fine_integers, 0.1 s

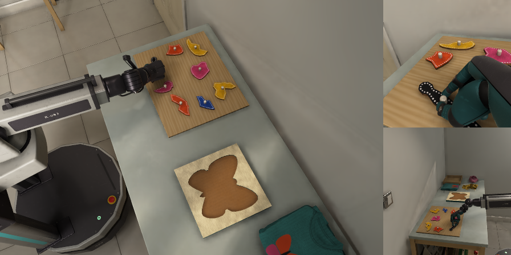R 669 65 28, 8 64 -76, 99 -11 1, 0, tips 15 37 122, 16 60 122, 6 35 83, -9 31 76, -18 32 68. Camera 423 -742 1037, 21 41 -89, 86 -52 -3
66854,6493,2778,-19292,-17247,-7156,0,1496,3665,12170,1601,6023,12189,608,3506,8342,-855,3053,7556,-1793,3155,6752

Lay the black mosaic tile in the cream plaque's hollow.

66917,6470,2992,-19293,-17247,-7155,0,1524,4118,12034,1597,5692,12119,708,3406,7942,-855,2953,7156,-1708,3108,6502
